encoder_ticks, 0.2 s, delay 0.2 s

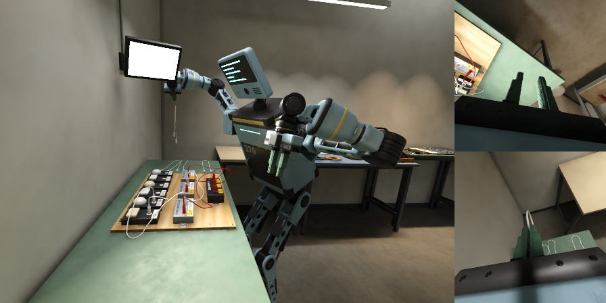R joints 23 134 4 81 86 -110 -79, 339 -672 459, -33 -68 -66, -90 44 -1, 2. L joints 148 89 -95 127 -81 102 -139, 367 418 244, 20 1 -98, -3 100 0, 27. Torso joints 414. Base. Camera 849 909 443, -51 -83 -21, -86 51 5
2304,3574,2093,2971,3022,794,1153,2,3728,3061,968,3497,1129,3207,463,27,414,0,0,2048

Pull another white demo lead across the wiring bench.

2304,3574,2093,2971,3023,795,1153,0,3728,3061,968,3497,1129,3207,463,27,414,0,0,2048
